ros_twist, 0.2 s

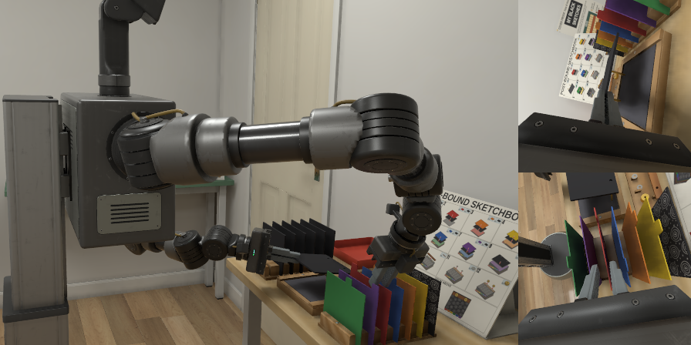R 552 -274 131, -1 50 -87, 100 -2 -2, 20. L 510 25 90, 85 -52 -12, -14 1 -99, 3. Base. Camera -143 -1144 544, 41 89 -17, 91 -41 3

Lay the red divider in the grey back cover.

right_twist: {linear: {x: 0.002, y: 0.000, z: -0.052}, angular: {x: 0.01, y: 0.00, z: 0.02}}
right_gripper: {position: 0.020}
left_twist: {linear: {x: 0.002, y: 0.002, z: -0.061}, angular: {x: -0.01, y: 0.02, z: 0.00}}
left_gripper: {position: 0.000}
cmd_vel: {linear: {x: 0.000, y: 0.000}, angular: {z: 0.00}}
